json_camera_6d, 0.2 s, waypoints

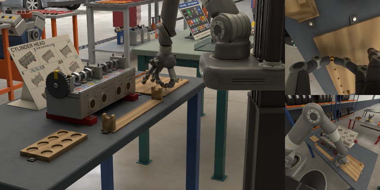R 104 -41 2163, -2 94 33, -68 -26 69, 8, tips 0 -18 157, 30 111 168, 0 13 159, -30 111 168. Base. Camera 614, -1 -96 -29
{"arm": {"position": [0.104, -0.041, 2.163], "rotation": [-0.736, 0.204, -0.645, -0.676, -0.256, 0.691], "gripper": 0.008, "thumb": [0.000, -0.018, 0.157], "index": [0.030, 0.111, 0.168], "middle": [0.000, 0.013, 0.159], "ring": [-0.030, 0.111, 0.168]}, "base": [0.000, 0.000, 0.000]}

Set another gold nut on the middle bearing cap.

{"arm": {"position": [0.097, -0.072, 2.149], "rotation": [-0.724, 0.207, -0.658, -0.689, -0.252, 0.679], "gripper": 0.000, "thumb": [0.000, -0.014, 0.155], "index": [0.030, 0.103, 0.173], "middle": [0.000, 0.006, 0.156], "ring": [-0.030, 0.103, 0.173]}, "base": [0.000, 0.000, 0.000]}
